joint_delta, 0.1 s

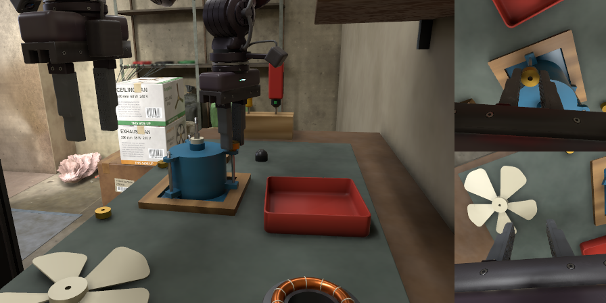R joints 92 55 -112 113 -70 -8 -22, 410 -236 1044, 0 0 -100, 21 98 0, 42. L joints 56 3 -64 50 -83 -41 100, 525 4 966, 0 0 -100, -45 -89 0, 23. Torso joints 931. Base. Camera 656 -604 1131, -22 93 -29, 98 22 -3

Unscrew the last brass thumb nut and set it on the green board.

R483504523500488493755500 L481493546490493460714477 B500500500
